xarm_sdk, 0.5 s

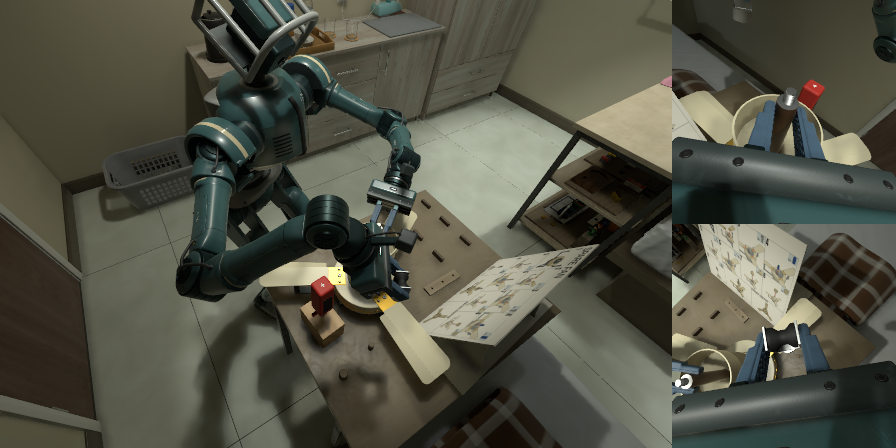R 560 -352 1118, 59 25 -77, 39 -92 0, 33. L 470 -197 1043, 4 -95 -32, -100 -4 0, 22. Base. Camera 558 -655 1607, -25 59 -77, 90 44 4
right.set_servo_cartesian([560.5, -352.0, 1117.6, -179.9, -40.0, 23.0])
right.set_gripper_position(259)
left.set_servo_cartesian([469.9, -196.9, 1042.8, -179.4, -71.6, -88.1])
left.set_gripper_position(170)
base.move(0.0, 0.0, 0.0)

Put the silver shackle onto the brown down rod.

right.set_servo_cartesian([535.5, -311.2, 1169.5, -179.8, -40.4, 6.6])
right.set_gripper_position(0)
left.set_servo_cartesian([469.9, -196.8, 1042.8, -179.5, -71.6, -88.0])
left.set_gripper_position(0)
base.move(0.0, 0.1, 0.0)
